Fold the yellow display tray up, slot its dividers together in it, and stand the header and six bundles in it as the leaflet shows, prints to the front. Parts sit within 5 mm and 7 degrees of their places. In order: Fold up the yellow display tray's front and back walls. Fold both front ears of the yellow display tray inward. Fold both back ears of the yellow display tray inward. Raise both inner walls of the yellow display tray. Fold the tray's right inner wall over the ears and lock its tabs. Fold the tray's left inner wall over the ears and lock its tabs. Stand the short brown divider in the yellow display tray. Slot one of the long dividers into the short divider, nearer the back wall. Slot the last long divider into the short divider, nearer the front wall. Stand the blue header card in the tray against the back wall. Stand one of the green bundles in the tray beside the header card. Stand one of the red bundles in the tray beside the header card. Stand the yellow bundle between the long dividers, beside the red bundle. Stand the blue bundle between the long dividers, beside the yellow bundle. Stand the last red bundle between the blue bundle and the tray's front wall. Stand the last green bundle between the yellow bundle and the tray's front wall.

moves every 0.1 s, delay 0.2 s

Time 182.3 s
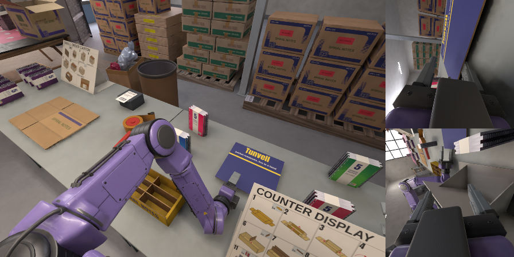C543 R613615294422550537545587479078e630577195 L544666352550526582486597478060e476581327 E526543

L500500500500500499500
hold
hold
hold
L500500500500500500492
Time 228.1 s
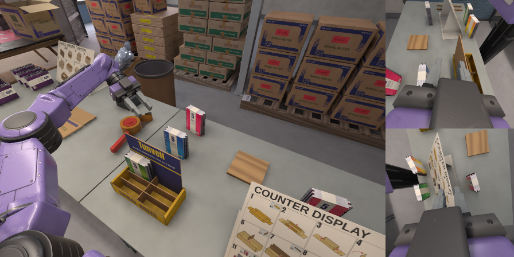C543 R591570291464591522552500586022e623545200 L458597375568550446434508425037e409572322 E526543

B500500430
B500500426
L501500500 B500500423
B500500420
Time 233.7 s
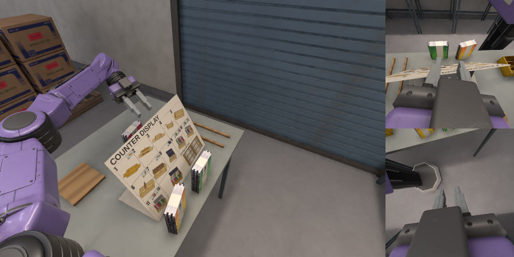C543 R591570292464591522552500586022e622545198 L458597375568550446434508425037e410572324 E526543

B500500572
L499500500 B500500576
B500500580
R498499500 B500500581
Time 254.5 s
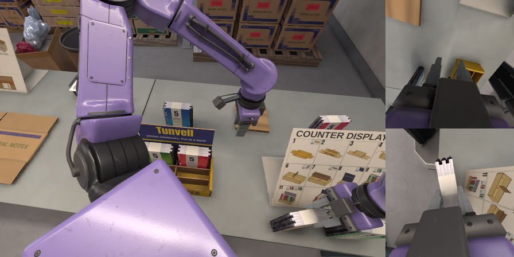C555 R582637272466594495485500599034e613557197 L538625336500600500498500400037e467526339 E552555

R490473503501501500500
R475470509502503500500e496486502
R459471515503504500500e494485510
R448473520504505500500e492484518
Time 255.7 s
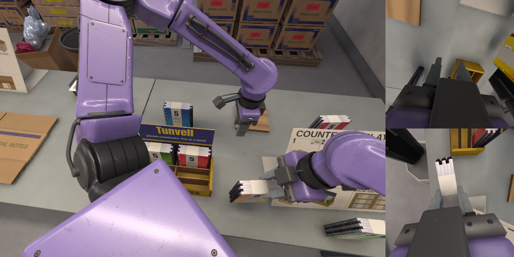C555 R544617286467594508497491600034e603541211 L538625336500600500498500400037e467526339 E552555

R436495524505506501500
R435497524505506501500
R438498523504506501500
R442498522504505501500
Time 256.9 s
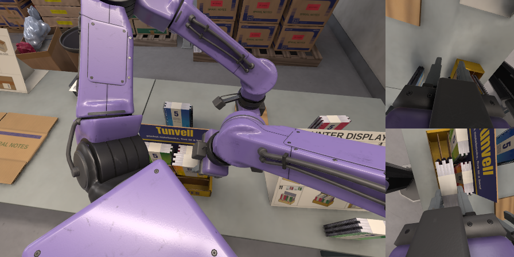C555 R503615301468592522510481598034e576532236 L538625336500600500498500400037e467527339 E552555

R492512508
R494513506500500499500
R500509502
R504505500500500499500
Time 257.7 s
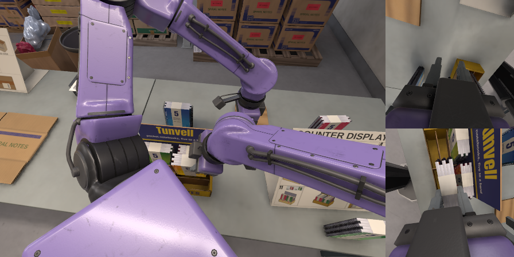C555 R502620304470593521509481598034e574534240 L538625336500600500498500400037e467526339 E552555

R497502498499500498500
R499504499499500500500
R501505502497500501500
R501507504496500501500
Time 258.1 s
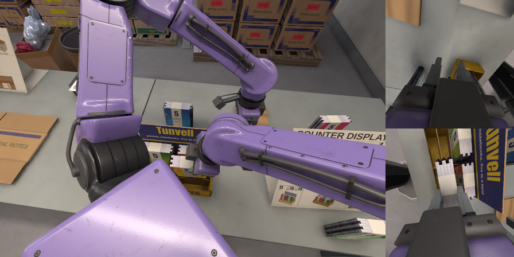C555 R501621303473594520509481598034e571533240 L538625336500600500498500400037e467526339 E552555

R501507506495500501500
R501508507495500501500
R502509506496500502500
R503510505497500503500
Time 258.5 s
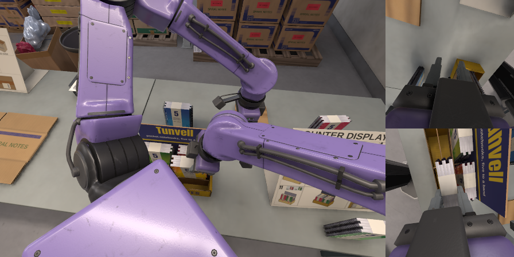C555 R501624305472595516509486599034e571536243 L538625336500600500498500400037e467526339 E552555

R505512504497500504500
R505513504497501504500
R504517504497501504500
R502520504497500503500
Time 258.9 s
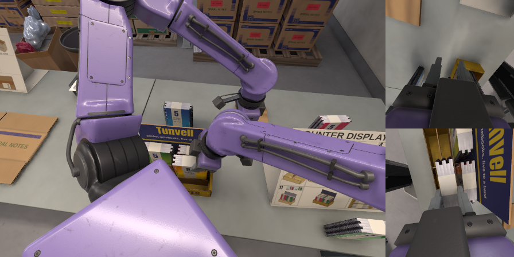C555 R502627306469595511509491599034e572541245 L538625336500600500498500400037e467526339 E552555

R501520504497500502500
R500517502
R501510502499500500500
R500505500
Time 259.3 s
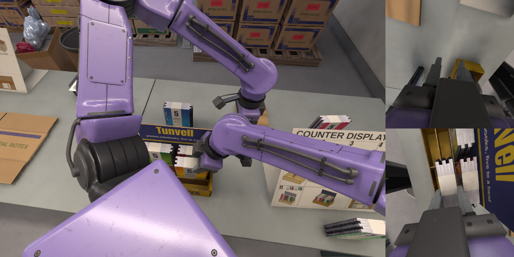C555 R502634308466594508510495599034e573547247 L538625336500600500498500400037e467526339 E552555

hold
hold
hold
R500499500500500500510 L495500513
R500499500500500500503 L489499527
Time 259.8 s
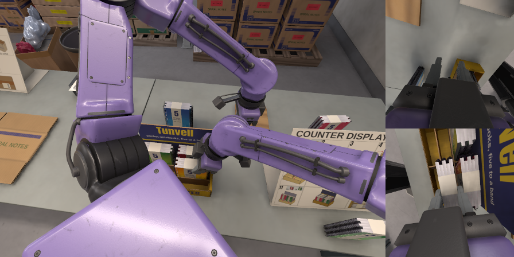C555 R503636308467594507509496599034e573549248 L538625336500600500498500400037e467526339 E552555

L483499541e476513510
L480500549e474516511
L478500553e474518510
L478500555e477517509
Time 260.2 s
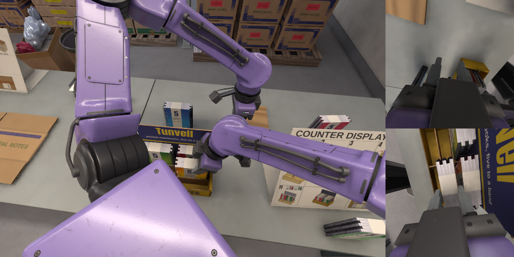C555 R502636308467594507509496599037e572549249 L535625343500600500498500400037e462528340 E552555

R503494499 L478499555e480517508
R505487498 L478499554e483516507
R507480498 L479500550e487515506
R510475498 L482500544e491513505
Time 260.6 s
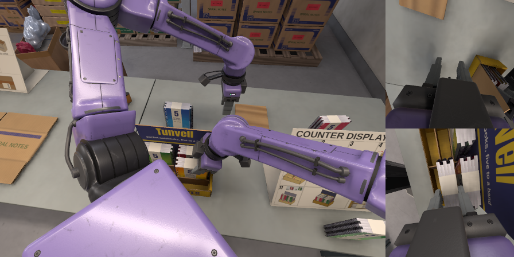C555 R503636308467594507509496599037e573549248 L528625361500600500498500400037e454535343 E552555

R518469498499502500500 L488500529
R527465499499504500500 L494500515
R542466501499509500500e524485476
R554470502499513499500e526486473
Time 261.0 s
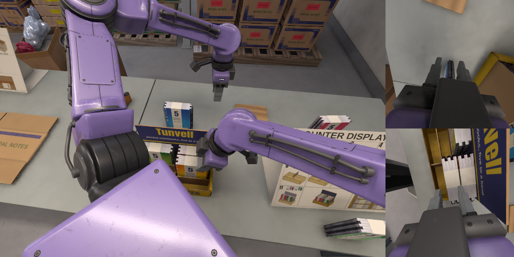C555 R506628308467594507510496599037e576545245 L522625376500600499498499400037e450539345 E552555

R562473504498516499500 L501499500
R566474505498517499500
R567474505498517499500
R567474505499518499500
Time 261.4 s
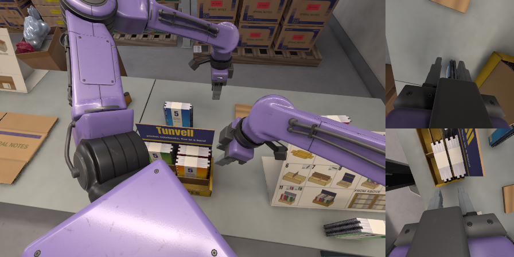C555 R522617309468594511523496597037e584540237 L521625377500600500498500400037e450539345 E552555

R567474505499518500500
R567474504499518500500e516495475
R567474505499517500500e515497477
R566475505499517500500e512498480
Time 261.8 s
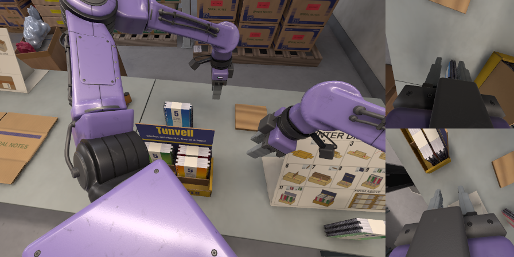C555 R544609311472595516542498591037e590535227 L521625377500600500498500400037e450539345 E552555

R562476505499516500500e508497484
R555479504500515500500e506498487
R537485502500510500500
hold
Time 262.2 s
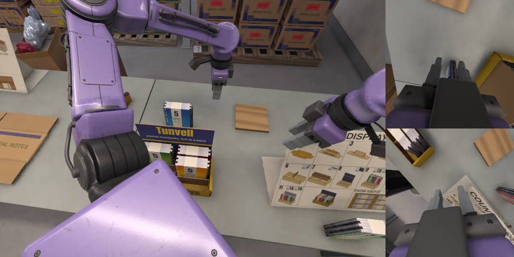C555 R566600312474595520559499581037e595535220 L521625377500600500498500400037e450539345 E552555

R506497500
hold
hold
hold
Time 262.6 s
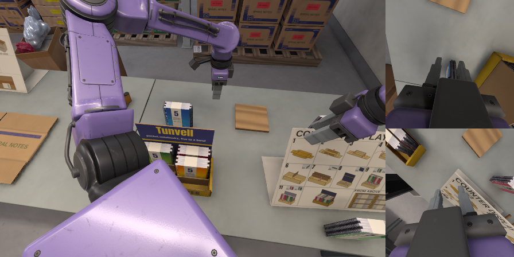C555 R575597313476595522566499575037e596534218 L521625377500600500498500400037e450539345 E552555

hold
hold
L501500499
hold
hold
L501499500
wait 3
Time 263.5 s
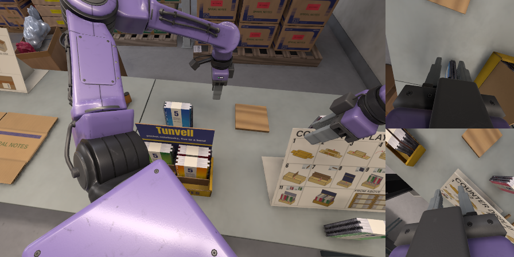C555 R575596313476595522566499575037e596534218 L522625377500600500498500400037e450539345 E552555

B500500502
B500500510
B500500521
R499500501 L498500500 B500500532
B500500542
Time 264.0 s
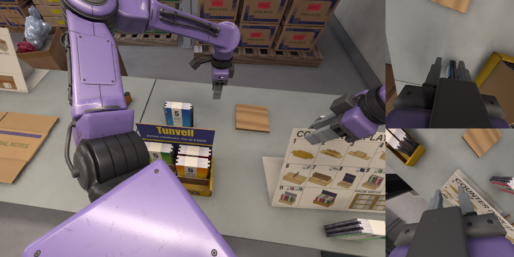C555 R575597313476595522566499575037e596534218 L522625377500600500498500400037e450539345 E552555

R498500501 B500500552
L498500500 B500500561
R499500500 B500500568
B500500573
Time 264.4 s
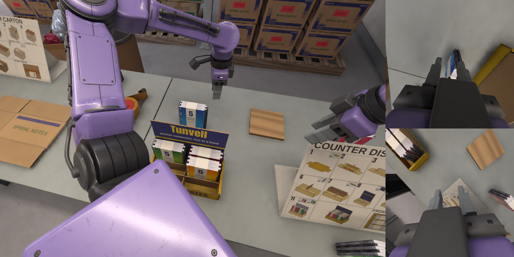C555 R575597313476595522566499575037e596534218 L521625377500600500498500400037e450539345 E552555

L499500500 B500500578
R499500500 B500500581
L499500500 B500500583
R499499500 B500500582
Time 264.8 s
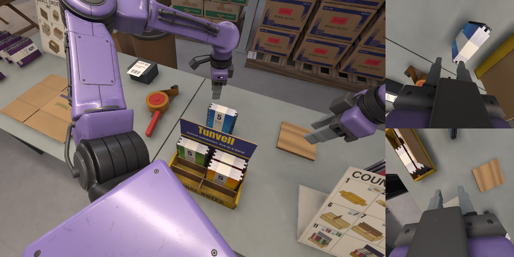C555 R575597313476595522566499575037e596534218 L521625377500600500498500400037e450539345 E552555

B500500581
B500500578
B500500574
B500500567
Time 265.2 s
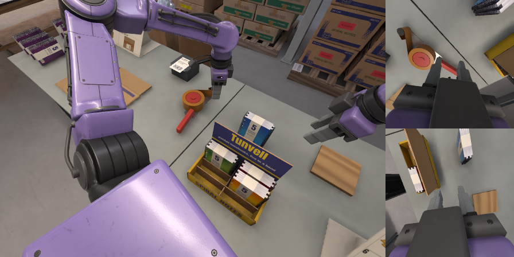C555 R575597313476595522566499575037e596534218 L521625377500600500498500400037e450539345 E552555

B500500560
R501500499 L501499499 B500500551
B500500542
L502500499 B500500532
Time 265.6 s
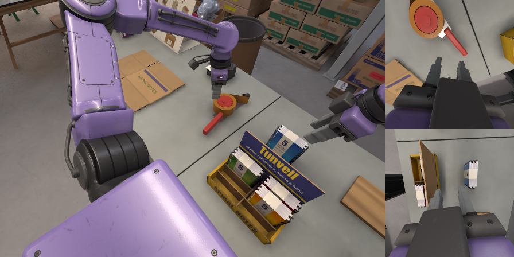C555 R575596313476595522566499575037e596534218 L521625377500600500498500400037e450539345 E552555

B500500521
R501500499 B500500510
R502500498 L502499499
hold
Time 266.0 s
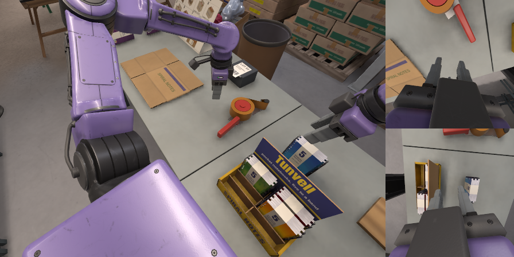C555 R575596313476595522566499575037e596534218 L521625377500600500498500400037e450539345 E552555

hold
hold
hold
R512512501500503500523
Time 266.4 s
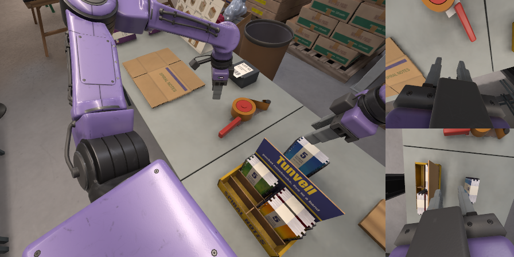C555 R575597313476595522566499575037e596534218 L522625377500600500498500400037e450539345 E552555

R525524502500507500500
R538537503500510501500
R545544504500512501500
R548547504500512501500
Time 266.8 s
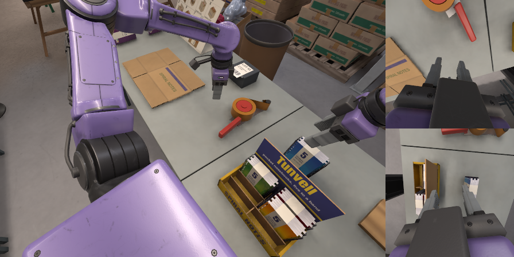C555 R578599313477595523568499574060e597536218 L522625377500600500498500400037e451539345 E552555

R548547504501513501500
R545544504501512501500
R540539503501511500500e510526503
R528527502
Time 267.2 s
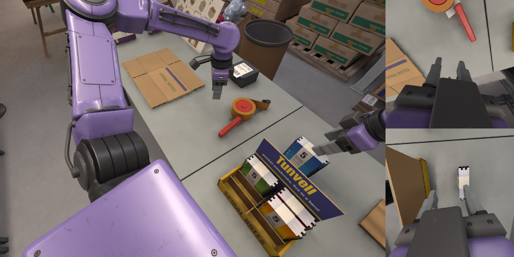C555 R593614315479594525577500564060e600543219 L522625377500600500498500400037e450539345 E552555

hold
hold
hold
hold
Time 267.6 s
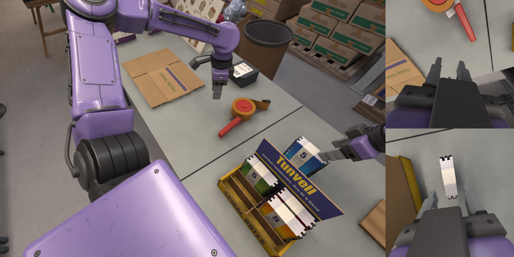C555 R603625316481594528583500556060e603550220 L522625377500600500498500400037e450539345 E552555

hold
R498509503
R496518506
R494526508500501501500
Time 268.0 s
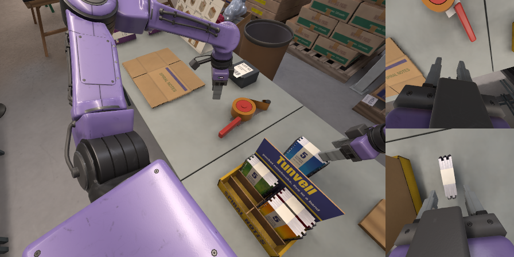C555 R604625316481594528583500556060e603550220 L522625377500600500498500400037e451539345 E552555

R494527509
R495525507
R496519506
R498512503
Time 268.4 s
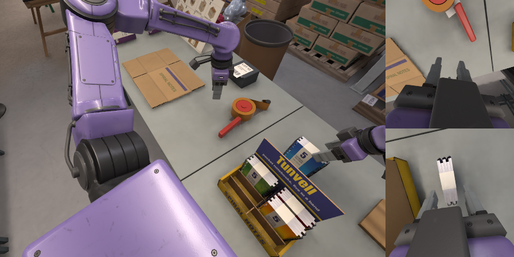C555 R602632318481594528583501556060e603554223 L522625377500600500498500400037e451539345 E552555

hold
hold
hold
R500500499500500500460
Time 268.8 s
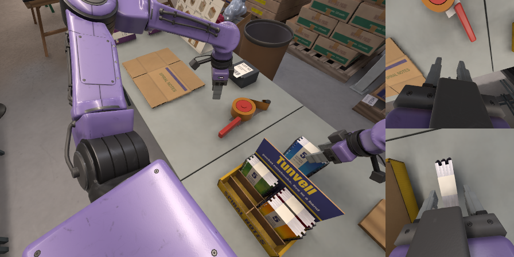C555 R601637320481594528583501555060e602557226 L522625377500600500498500400037e450539345 E552555

R500500499500500500460
R500500500500500500460
R500500500500500500490
R500500500500500500490
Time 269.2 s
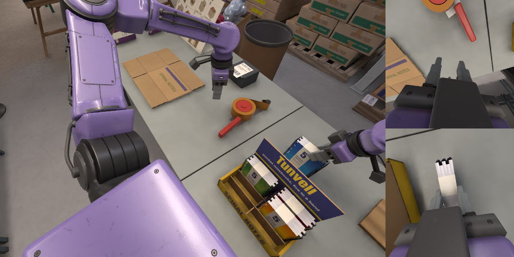C555 R601637320481594528583500555034e602557226 L522625377500600500498500400037e450539345 E552555

R500500500500500500490
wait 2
R500498500
R500488500
R498475499
R493460495
R486449489501500499500
R480442484e498462475
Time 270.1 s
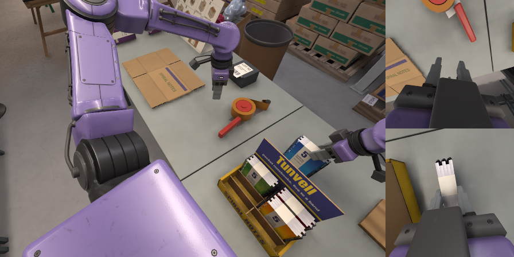C555 R601634320481594528583501555034e601555225 L522625377500600500498500400037e450539345 E552555

R476438481501500499500e497462472
R473437480501499499500
R471437482
R469437486501500498500
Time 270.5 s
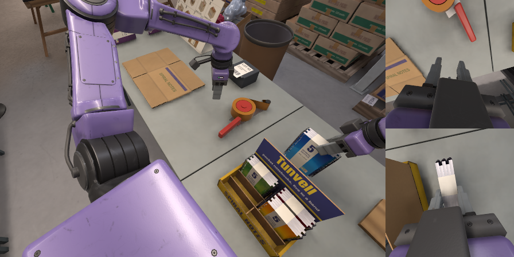C555 R596617315482594529583499555034e601543218 L522625377500600500498500400037e450539345 E552555

R466438492502500498500
R463439497502500497500
R461440500502500497500
R457442501503500497500e476474496
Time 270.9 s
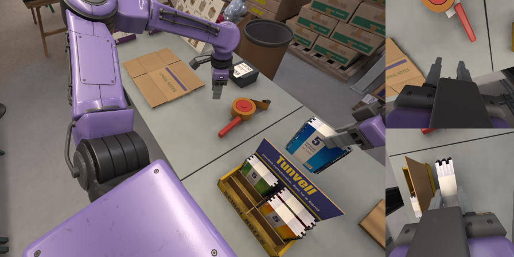C555 R586596310484594530583497555034e597531211 L522625377500600500498500400037e450539345 E552555

R454447499503500497500
R448458492
R442470485502499498500
R437482478
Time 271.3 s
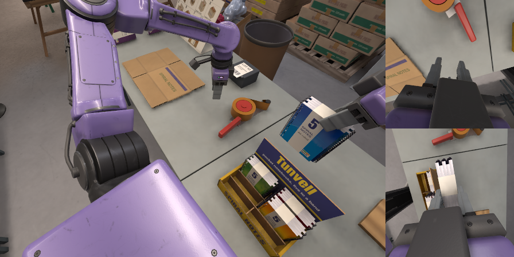C555 R573577310487594532583492555034e589521209 L522625377500600500498500400037e450539345 E552555

R436491475
R436499473501500499500e478482486
R440509473
R455527476501500498500
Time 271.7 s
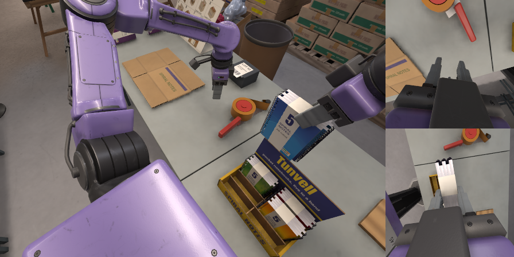C555 R553570304489593534583490555034e580513205 L522625377500600500498500400037e450539345 E552555

R473545481501500498500
R491560487502500497500
R502566491
R508569492501500497500
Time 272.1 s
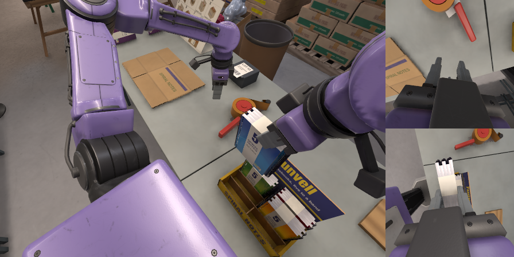C555 R537577297491593535582487555034e574509201 L522625377500600500498500400037e451539345 E552555

R509568492501500497500e493502521
R508564493e488502524
R507556494501499498500e485502524
R505538495e487501518
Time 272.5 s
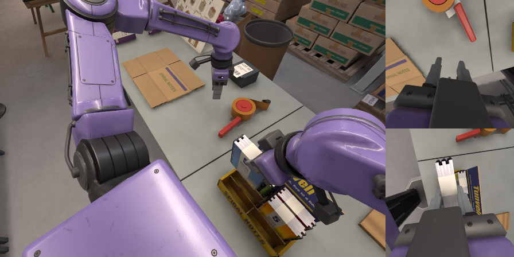C555 R537599294494593537582483555034e571509206 L522625377500600500498500400037e450539345 E552555

R504520497e492500509
Re497500503
R501501499
hold
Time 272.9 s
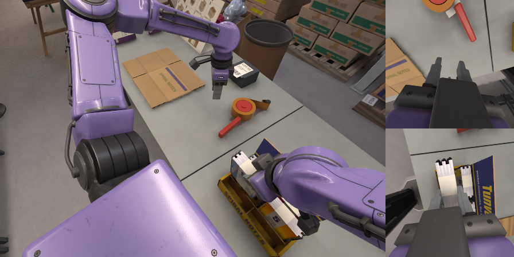C555 R539614292495592538581482555034e568510212 L522625377500600500498500400037e450539345 E552555

hold
R503502498502500500500
R506506497
R508509495502501500500
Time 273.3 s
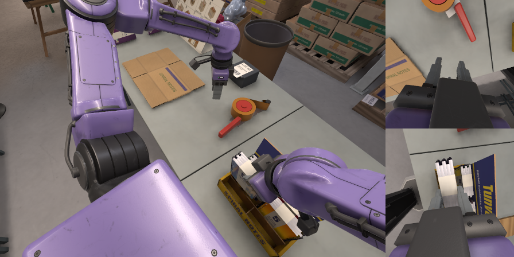C555 R539615292495592538581482555034e567510212 L522625377500600500498500400037e450539345 E552555

R507510495502501500500
R506510497
R503509499501500500500
R500506501
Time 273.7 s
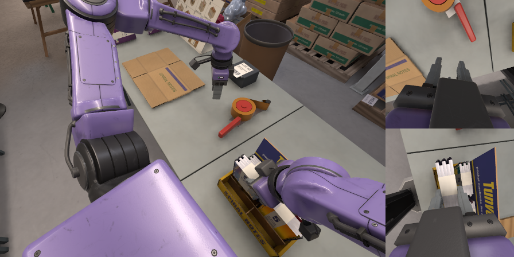C555 R542618291495591540582480554034e566509212 L522625377500600500498500400037e450539345 E552555

R498503503
R498502501502500501500
R500502498503500502500
R500502496504500503500
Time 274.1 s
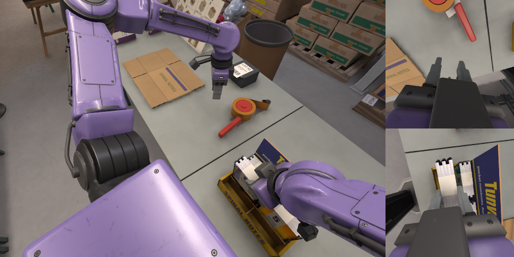C555 R542620292495591540582480554034e564509214 L522625377500600500498500400037e450539345 E552555

R499502496
R499503497
R499504499500500502500
R501505502499500502500
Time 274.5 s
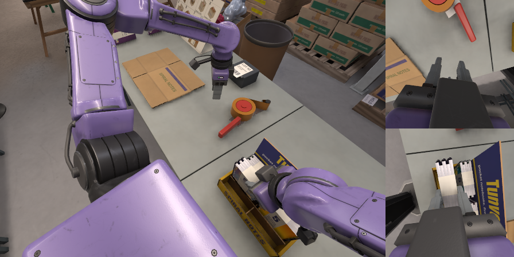C555 R542621291493590543582480553034e562509214 L522625377500600500498500400037e450539345 E552555

R503506503498500503500
R505507504498499504500
R506507504498499505500
R505508505498500505500
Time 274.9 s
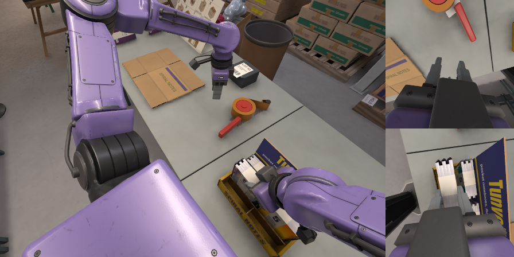C555 R543623291491591541583483554034e565510215 L522625377500600500498500400037e451539345 E552555

R504509505497500504500e524516508
R502511506496500502500e519517512
R501513507495500501500e515517514
R502517506496500502500e511517516
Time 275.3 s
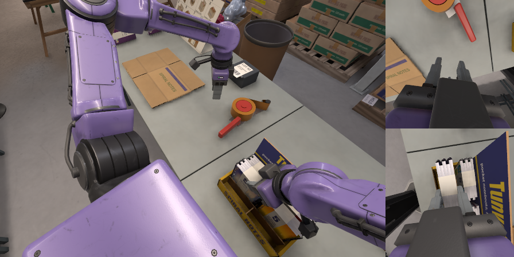C555 R544626293487592538583489555034e573515218 L522625377500600500498500400037e450539345 E552555

R503520505497500502500e508516516
R503520502499500503500
R502517501
R501510500
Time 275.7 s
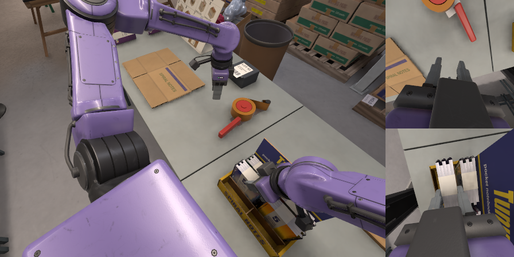C555 R545632294485593532583494555034e578521223 L522625377500600500498500400037e450539345 E552555

hold
hold
R500499500500500500500
hold
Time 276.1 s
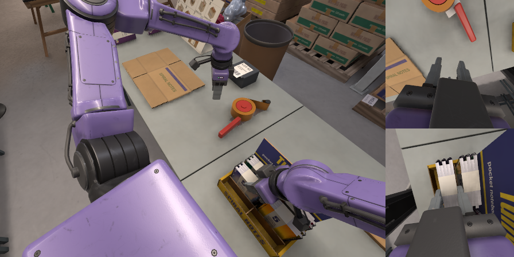C555 R545636295484593532583495555034e579523225 L522625377500600500498500400037e450539345 E552555

hold
hold
R500500500500500500510
R500500500500500500503
hold
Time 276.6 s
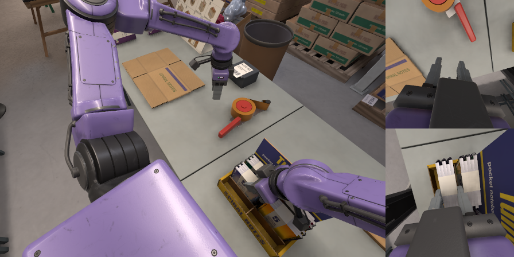C555 R545636295484593532583495555034e579523225 L522625377500600500498500400037e450539345 E552555

hold
hold
hold
R500496499
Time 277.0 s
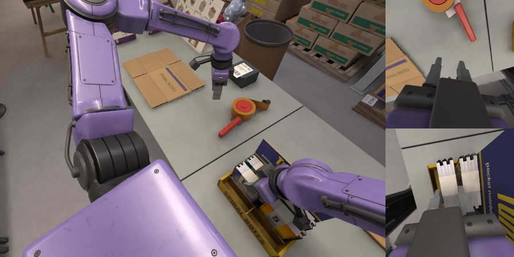C555 R545636295484593532583495555037e579523225 L522625377500600500498500400037e451539345 E552555

R501491497
R503483494
R504478492
R507471489
R510465484499500500500
